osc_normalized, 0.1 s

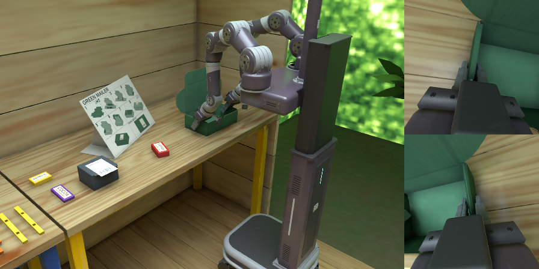R 459 -134 51, 56 8 -83, -1 -99 -10, 21. L 462 105 31, 56 0 -83, -1 -100 0, 21. Base. Camera -703 1339 826, 60 -66 -45, -74 -67 1

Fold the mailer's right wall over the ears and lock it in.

[0.001, -0.017, -0.044, -0.058, 0.000, 0.002, 0.64, 0.001, 0.002, -0.001, 0.000, 0.000, 0.000, 0.55, 0.000, 0.000, 0.000]
